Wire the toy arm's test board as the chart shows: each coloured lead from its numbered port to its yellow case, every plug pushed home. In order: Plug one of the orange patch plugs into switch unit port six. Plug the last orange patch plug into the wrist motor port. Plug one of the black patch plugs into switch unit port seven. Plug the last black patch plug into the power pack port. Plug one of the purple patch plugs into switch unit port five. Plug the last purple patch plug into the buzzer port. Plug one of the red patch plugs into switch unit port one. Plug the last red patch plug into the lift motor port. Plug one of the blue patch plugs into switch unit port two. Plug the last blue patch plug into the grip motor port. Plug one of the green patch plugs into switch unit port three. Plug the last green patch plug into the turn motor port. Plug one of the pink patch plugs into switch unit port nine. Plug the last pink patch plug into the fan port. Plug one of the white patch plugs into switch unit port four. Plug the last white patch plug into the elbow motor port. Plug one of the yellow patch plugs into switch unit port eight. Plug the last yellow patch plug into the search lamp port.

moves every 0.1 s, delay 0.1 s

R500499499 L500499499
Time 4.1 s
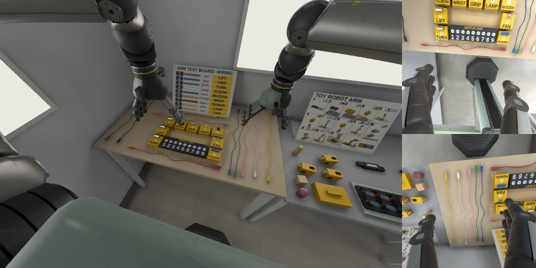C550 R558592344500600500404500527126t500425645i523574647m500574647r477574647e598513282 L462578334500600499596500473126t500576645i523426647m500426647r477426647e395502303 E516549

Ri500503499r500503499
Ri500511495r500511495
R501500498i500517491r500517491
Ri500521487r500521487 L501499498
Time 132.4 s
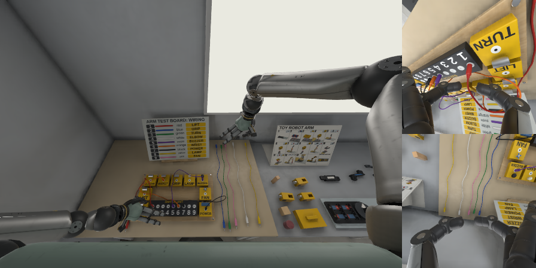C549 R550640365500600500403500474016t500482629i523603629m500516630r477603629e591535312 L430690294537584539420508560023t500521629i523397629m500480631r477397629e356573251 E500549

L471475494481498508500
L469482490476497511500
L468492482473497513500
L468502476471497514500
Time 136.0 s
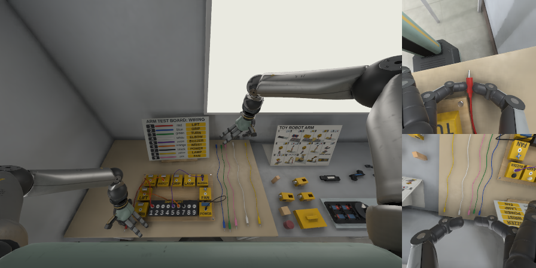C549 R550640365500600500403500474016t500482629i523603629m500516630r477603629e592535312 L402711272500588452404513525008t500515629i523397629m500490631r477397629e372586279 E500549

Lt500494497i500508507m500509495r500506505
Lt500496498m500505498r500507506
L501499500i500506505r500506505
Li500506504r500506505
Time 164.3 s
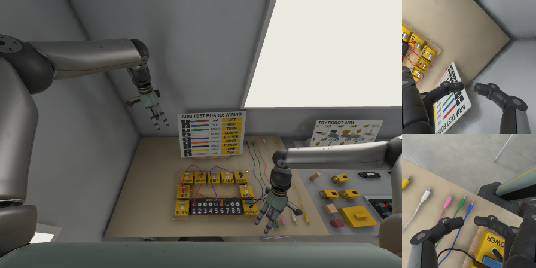C549 R585686281511588454415484450016t500482629i523603629m500516630r477603629e621569290 L438618380501600500443501582016t500518629i523397629m500484631r477397629e411527312 E500549

Re498507500
hold
hold
hold
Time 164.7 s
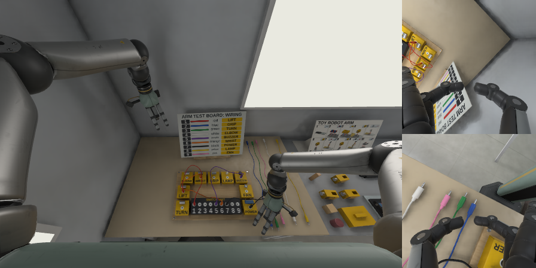C549 R585692281511588454415484449016t500482629i523603629m500516630r477603629e619574290 L438618380501600500443501582016t500518629i523397629m500484631r477397629e410527312 E500549

hold
hold
hold
R499499499
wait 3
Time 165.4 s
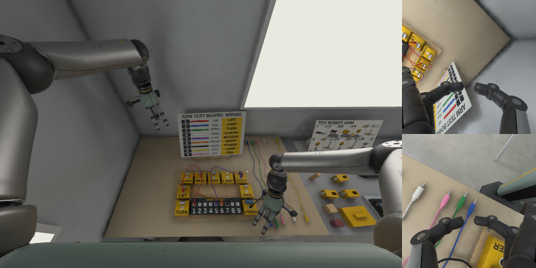C549 R584692281511588454415484449016t500482629i523603629m500516630r477603629e620574290 L438618380501600500443501582016t500518629i523397629m500484631r477397629e411527312 E500549

R499509501
R498518502
R498520502
R499517501
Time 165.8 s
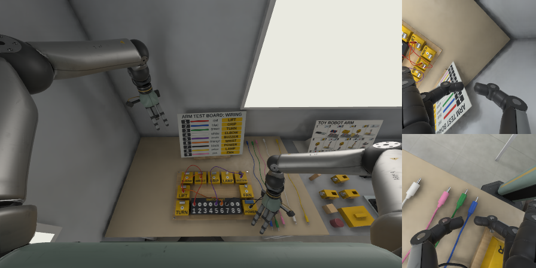C549 R584697282511588454415484450016t500482629i523603629m500516630r477603629e618576291 L438618380501600500443501582016t500518629i523397629m500484631r477397629e410527312 E500549

R499513500
R500509499
R499506499501501500500
Re499506498
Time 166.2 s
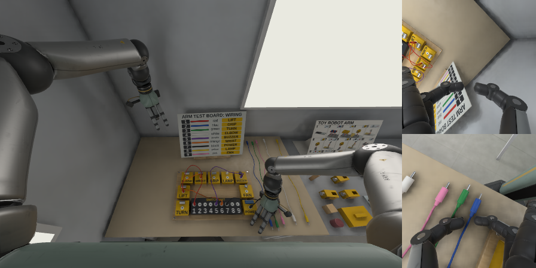C549 R585701283512588454415485450014t500484627i523603629m500516630r477603629e615580292 L438618380501600500443501582016t500518629i523397629m500484631r477397629e411527312 E500549

hold
Rt500498503
Rt500498504
Rt500497504
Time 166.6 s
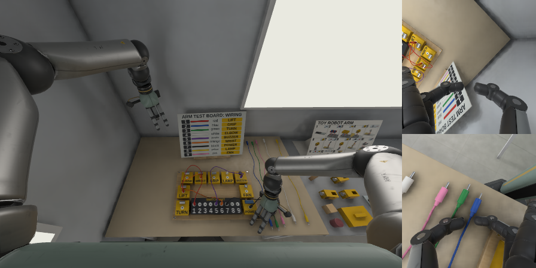C549 R584701283512588455415486450014t500484627i523603629m500516630r477603629e616581292 L438618380501600500443501582016t500518629i523397629m500484631r477397629e411528312 E500549

Rt500499503m500499500
R498501498t500503502m500495500
R498498497
Rm500495500
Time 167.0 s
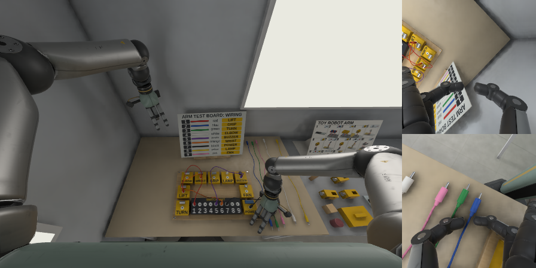C549 R584701283512589455415486450011t500484628i523603629m500514630r477603629e616581291 L438618380501600500443501582016t500518629i523397629m500484631r477397629e411528312 E500549

R499500497t500504501m500495500
R499501498m500495500
Rt500504500m500495500
Rt500504500m500495500
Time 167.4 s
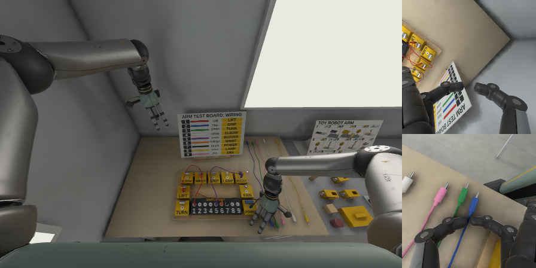C549 R584701282511588454415485450002t500488629i523603629m500508630r477603629e616580291 L438618380501600500443501582016t500518629i523397629m500484631r477397629e411528312 E500549

R500499498t500504500m500495500
R500496498t500504500m500495500
R499492499t500504500m500494500
R499483501t500505500
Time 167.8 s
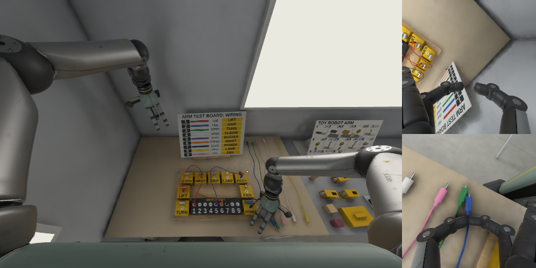C549 R584700282511588454415485450000t500490630i523603629m500505632r477603629e616580291 L438618380501600500443501582016t500518629i523397629m500484631r477397629e410528312 E500549

R499475505t500507495i500498502m500489492r500498502
R500471509t500513490i500495504m500479483r500495504
R500472511t500518486i500493506m500473476r500493506
R499479510i500494505r500494505
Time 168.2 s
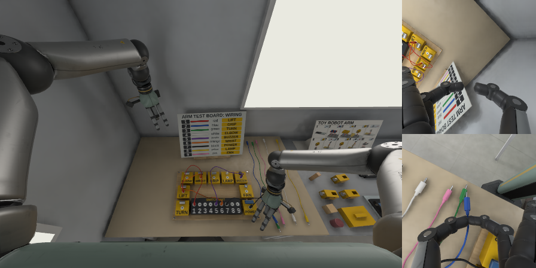C549 R584690285511588454415485450000t500491630i523600632m500505632r477600632e619575290 L438618380501600500443501582016t500518629i523397629m500484631r477397629e410528312 E500549

R499486506i500494505r500494505
R500492503i500494505r500494505
R500497500i500493505r500493505
hold
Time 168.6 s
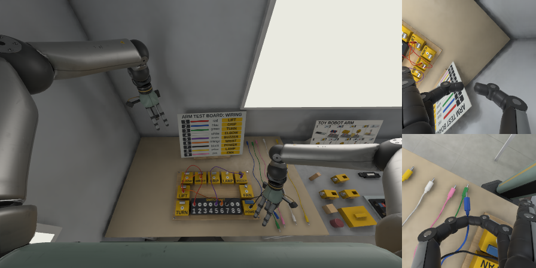C549 R584685288511588454415485450000t500491630i523593637m500504632r477593637e620571290 L438618380501600500443501582016t500518629i523397629m500484631r477397629e411528312 E500549

hold
Ri500497502r500497502
hold
Ri500508494r500508494
Ri500508494r500508494
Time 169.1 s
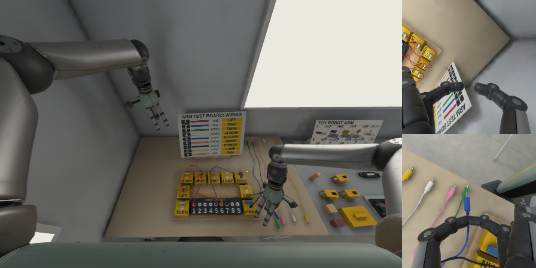C549 R584685288511588454415485450000t500491630i523588641m500504632r477588641e620572290 L438618380501600500443501582016t500518629i523397629m500484631r477397629e410527312 E500549

Ri500508494r500508494
Ri500509492r500509492
Ri500509493r500509493
hold
